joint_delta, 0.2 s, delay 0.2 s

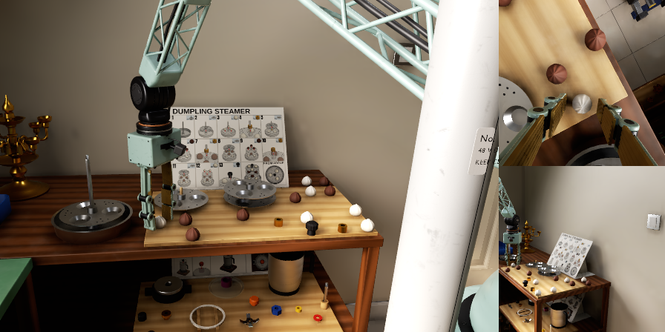R joints -32 55 88 0 36 -19, 771 467 47, 0 0 -100, -79 61 0, 60. Torso joints 155. Camera -272 401 546, 93 -16 -32, -16 -99 3

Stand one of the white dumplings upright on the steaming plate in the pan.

R500500500500499500472
